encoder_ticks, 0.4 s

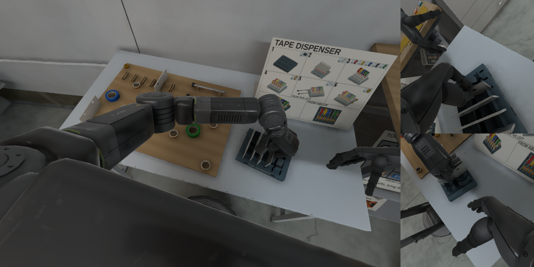R joints 48 70 -64 85 112 -79 -10, 333 -358 139, -71 27 -65, 68 53 -51, 96, tips 15 -12 123, 21 106 124, 4 106 125, -13 107 122, -28 104 102. L joints 55 3 -79 80 64 -60 -29, 373 -155 79, 9 7 -99, 13 99 8, 0, tips 16 -38 124, 24 -51 126, 7 -52 125, -11 -42 56, -22 -42 51. Torso joints 349. Base. Head 19 61. Camera 58 18 673, 45 16 -88, 32 -95 -1
2592,2840,1323,3011,3319,1150,1937,96,15,-12,123,21,106,124,4,106,125,-13,107,122,-28,104,102,2668,2080,1145,2956,2776,1367,1722,0,16,-38,124,24,-51,126,7,-52,125,-11,-42,56,-22,-42,51,349,0,0,2048,2260,2740

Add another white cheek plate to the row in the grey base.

2592,2840,1323,3012,3319,1150,1937,96,15,-12,123,21,106,124,4,106,125,-13,107,122,-28,104,102,2640,2118,1162,2988,2793,1409,1693,0,20,-56,117,23,-46,124,6,-46,122,-11,-43,56,-21,-41,52,349,0,0,2048,2260,2740
